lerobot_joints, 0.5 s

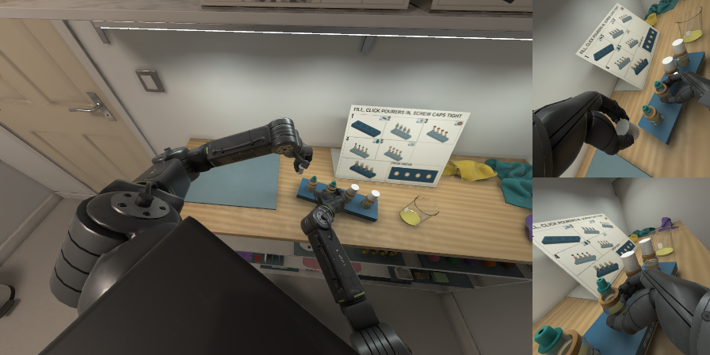R joints 20 -2 -53 79 -50 -62 148, 563 65 907, 73 50 -46, 57 -82 0, 29, tips 13 17 104, 20 59 105, 5 59 105, -8 35 48, -18 34 43. L joints 39 48 -43 119 40 -81 41, 508 186 1020, -1 0 -100, -98 18 1, 19, tips 13 -23 104, 21 -54 105, 6 -55 105, -8 -35 48, -18 -35 43. Torso joints 817. Base. Head 36 52. Camera 114 46 1480, 50 36 -79, 59 -81 0
{"right_j1.pos": 19.7, "right_j2.pos": -2.2, "right_j3.pos": -53.2, "right_j4.pos": 78.6, "right_j5.pos": -49.6, "right_j6.pos": -61.6, "right_j7.pos": 147.9, "right_grip.pos": 36, "right_thumb_x.pos": 13.3, "right_thumb_y.pos": 17.4, "right_thumb_z.pos": 104.4, "right_index_x.pos": 20.1, "right_index_y.pos": 59.2, "right_index_z.pos": 105.5, "right_middle_x.pos": 5.4, "right_middle_y.pos": 58.7, "right_middle_z.pos": 105.2, "right_ring_x.pos": -8.4, "right_ring_y.pos": 34.6, "right_ring_z.pos": 47.6, "right_little_x.pos": -18.1, "right_little_y.pos": 33.9, "right_little_z.pos": 43.3, "left_j1.pos": 39.3, "left_j2.pos": 47.8, "left_j3.pos": -43.2, "left_j4.pos": 119.1, "left_j5.pos": 39.6, "left_j6.pos": -80.5, "left_j7.pos": 41.0, "left_grip.pos": 23, "left_thumb_x.pos": 12.7, "left_thumb_y.pos": -23.1, "left_thumb_z.pos": 104.1, "left_index_x.pos": 20.8, "left_index_y.pos": -54.1, "left_index_z.pos": 105.1, "left_middle_x.pos": 6.1, "left_middle_y.pos": -54.8, "left_middle_z.pos": 105.3, "left_ring_x.pos": -8.2, "left_ring_y.pos": -34.6, "left_ring_z.pos": 47.5, "left_little_x.pos": -17.8, "left_little_y.pos": -34.9, "left_little_z.pos": 43.4, "t1.pos": 817.3, "forward.pos": 0.0, "left.pos": 0.0, "turn_left.pos": 0.0, "pan.pos": 35.9, "tilt.pos": 52.2}

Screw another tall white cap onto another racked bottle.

{"right_j1.pos": 19.7, "right_j2.pos": -2.2, "right_j3.pos": -53.3, "right_j4.pos": 78.6, "right_j5.pos": -49.6, "right_j6.pos": -61.6, "right_j7.pos": 147.9, "right_grip.pos": 18, "right_thumb_x.pos": 15.8, "right_thumb_y.pos": 45.8, "right_thumb_z.pos": 94.6, "right_index_x.pos": 18.2, "right_index_y.pos": 43.7, "right_index_z.pos": 101.2, "right_middle_x.pos": 4.6, "right_middle_y.pos": 43.2, "right_middle_z.pos": 99.2, "right_ring_x.pos": -8.4, "right_ring_y.pos": 34.7, "right_ring_z.pos": 47.3, "right_little_x.pos": -17.8, "right_little_y.pos": 33.9, "right_little_z.pos": 43.3, "left_j1.pos": 76.8, "left_j2.pos": 30.2, "left_j3.pos": -88.3, "left_j4.pos": 101.9, "left_j5.pos": 40.7, "left_j6.pos": -82.9, "left_j7.pos": 84.3, "left_grip.pos": 5, "left_thumb_x.pos": 15.8, "left_thumb_y.pos": -51.0, "left_thumb_z.pos": 92.8, "left_index_x.pos": 18.1, "left_index_y.pos": -39.9, "left_index_z.pos": 100.1, "left_middle_x.pos": 4.9, "left_middle_y.pos": -40.1, "left_middle_z.pos": 98.9, "left_ring_x.pos": -8.2, "left_ring_y.pos": -35.6, "left_ring_z.pos": 46.5, "left_little_x.pos": -17.8, "left_little_y.pos": -34.9, "left_little_z.pos": 42.4, "t1.pos": 817.3, "forward.pos": -0.1, "left.pos": 0.0, "turn_left.pos": 0.0, "pan.pos": 35.8, "tilt.pos": 52.1}
